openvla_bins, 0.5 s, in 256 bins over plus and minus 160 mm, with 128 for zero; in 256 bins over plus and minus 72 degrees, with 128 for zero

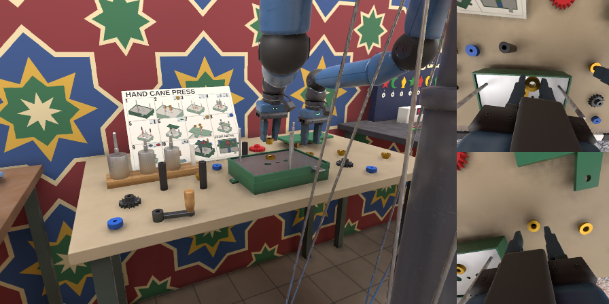R 309 -42 1055, -1 94 35, 92 -13 37, 46. L 138 -52 951, -3 90 45, 96 -10 25, 31. Base. Camera 337, -2 -96 -29

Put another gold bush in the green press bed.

128 136 132 123 129 126 124 115 163 59 129 118 125 0 128 128 128
